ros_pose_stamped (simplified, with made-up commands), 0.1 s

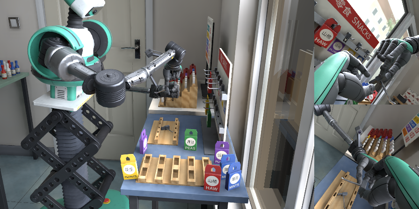R 430 20 234, -11 13 -98, -5 99 14, 6, tips 16 32 124, 16 62 125, 7 45 63, -10 43 56, -22 42 51. L 442 47 200, 2 -100 3, -91 -2 -41, 8, tips 15 -31 124, 16 -63 125, 6 -44 75, -10 -40 66, -22 -39 59. Base. Camera 528 -1213 583, -11 94 -33, 99 11 0
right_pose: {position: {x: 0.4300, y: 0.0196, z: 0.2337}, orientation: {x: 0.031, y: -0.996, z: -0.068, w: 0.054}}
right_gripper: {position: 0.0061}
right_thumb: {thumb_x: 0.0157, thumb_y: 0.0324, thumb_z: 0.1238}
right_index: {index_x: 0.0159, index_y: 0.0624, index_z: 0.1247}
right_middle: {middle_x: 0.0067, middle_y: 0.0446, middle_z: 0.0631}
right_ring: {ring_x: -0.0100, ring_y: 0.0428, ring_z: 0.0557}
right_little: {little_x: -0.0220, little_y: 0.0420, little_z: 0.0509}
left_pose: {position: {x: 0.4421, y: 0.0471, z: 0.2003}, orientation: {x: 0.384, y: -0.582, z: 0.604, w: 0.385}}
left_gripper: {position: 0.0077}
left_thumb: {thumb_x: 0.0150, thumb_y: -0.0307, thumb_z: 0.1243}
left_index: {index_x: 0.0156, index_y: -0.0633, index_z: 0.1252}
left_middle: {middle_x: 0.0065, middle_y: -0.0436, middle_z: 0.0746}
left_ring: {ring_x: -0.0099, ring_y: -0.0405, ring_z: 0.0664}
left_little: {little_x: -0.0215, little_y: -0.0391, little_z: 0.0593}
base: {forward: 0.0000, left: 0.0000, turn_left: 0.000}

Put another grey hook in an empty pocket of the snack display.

right_gripper: {position: 0.0000}
right_thumb: {thumb_x: 0.0172, thumb_y: 0.0444, thumb_z: 0.1204}
right_index: {index_x: 0.0174, index_y: 0.0512, index_z: 0.1212}
right_middle: {middle_x: 0.0067, middle_y: 0.0447, middle_z: 0.0631}
right_ring: {ring_x: -0.0101, ring_y: 0.0431, ring_z: 0.0554}
right_little: {little_x: -0.0216, little_y: 0.0420, little_z: 0.0511}
left_pose: {position: {x: 0.4427, y: 0.0292, z: 0.2007}, orientation: {x: 0.386, y: -0.582, z: 0.604, w: 0.385}}
left_gripper: {position: 0.0080}
left_thumb: {thumb_x: 0.0148, thumb_y: -0.0305, thumb_z: 0.1244}
left_index: {index_x: 0.0154, index_y: -0.0637, index_z: 0.1253}
left_middle: {middle_x: 0.0064, middle_y: -0.0435, middle_z: 0.0746}
left_ring: {ring_x: -0.0100, ring_y: -0.0406, ring_z: 0.0666}
left_little: {little_x: -0.0213, little_y: -0.0391, little_z: 0.0593}
base: {forward: 0.0001, left: 0.0001, turn_left: 0.000}
